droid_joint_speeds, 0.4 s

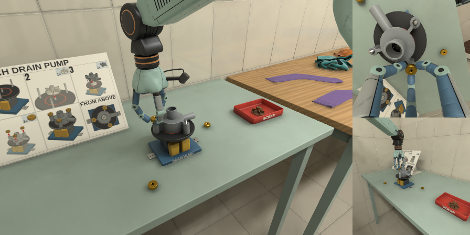R joints -38 28 75 -8 69 -102, 444 338 136, 0 -1 -100, -79 61 0, 24, tips 0 -21 146, 17 9 147, -17 9 146. Torso joints 155. Camera -51 311 422, 86 -6 -51, -10 -99 -5

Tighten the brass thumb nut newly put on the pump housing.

[0.00, -0.01, 0.00, 0.00, 0.01, 0.00, 0.80, 0.000, 0.000, 0.000, 0.002, 0.003, 0.000, -0.003, 0.003, 0.000, 0.000]
